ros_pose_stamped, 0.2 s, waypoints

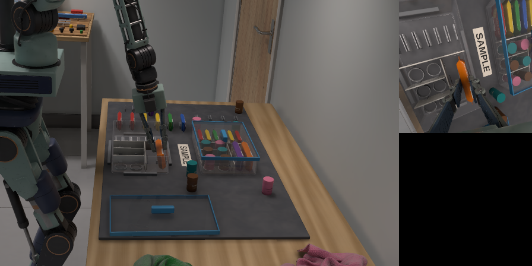R 417 -205 74, 23 -1 -97, 97 1 23, 21. Base. Camera 298 -1783 822, 14 90 -41, 99 -12 8
pose: {position: {x: 0.4171, y: -0.2046, z: 0.0744}, orientation: {x: 0.701, y: 0.704, z: 0.078, w: 0.084}}
gripper: {position: 0.0214}
base: {forward: 0.0000, left: 0.0000, turn_left: 0.000}

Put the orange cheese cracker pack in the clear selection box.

pose: {position: {x: 0.4167, y: -0.2047, z: 0.0835}, orientation: {x: 0.703, y: 0.703, z: 0.074, w: 0.079}}
gripper: {position: 0.0255}
base: {forward: 0.0000, left: -0.0002, turn_left: 0.000}
